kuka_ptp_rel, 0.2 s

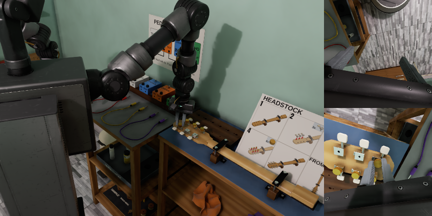R joints -19 128 -54 126 -10 0 146, 206 -589 95, 0 0 -100, 57 82 0, 18. L joints 129 -14 -128 98 -37 32 -156, 454 -51 211, 0 0 -100, 0 100 0, 110. Torso joints 777. Base. Camera -745 -138 829, 79 -30 -53, -33 -94 3

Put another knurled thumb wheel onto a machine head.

R: PTP_REL {A1 0.14, A2 -0.02, A3 -0.16, A4 -0.08, A5 0.11, A6 0.28, A7 0.05}
R: GRIP(33.0)
L: PTP_REL {A1 0.01, A2 0.05, A3 0.00, A4 0.07, A5 0.01, A6 -0.04, A7 0.00}
